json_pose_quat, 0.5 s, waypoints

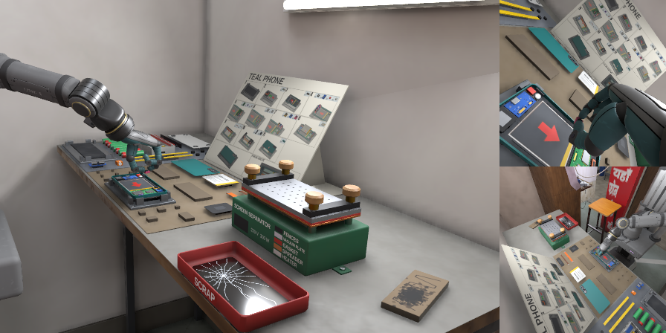R 463 26 50, 10 0 -99, 99 -2 10, 1, tips 15 28 90, 15 47 92, 6 37 59. Base. Camera 98 -946 353, 53 80 -26, 84 -54 4
{"arm": {"position": [0.463, 0.026, 0.050], "rotation": [0.035, 0.713, 0.699, 0.039], "gripper": 0.001, "thumb": [0.015, 0.028, 0.090], "index": [0.015, 0.047, 0.092], "middle": [0.006, 0.037, 0.059]}, "base": [0.000, 0.000, 0.000]}

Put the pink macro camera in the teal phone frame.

{"arm": {"position": [0.470, -0.040, 0.032], "rotation": [0.051, 0.713, 0.698, 0.049], "gripper": 0.000, "thumb": [0.015, 0.031, 0.090], "index": [0.015, 0.045, 0.091], "middle": [0.005, 0.037, 0.059]}}
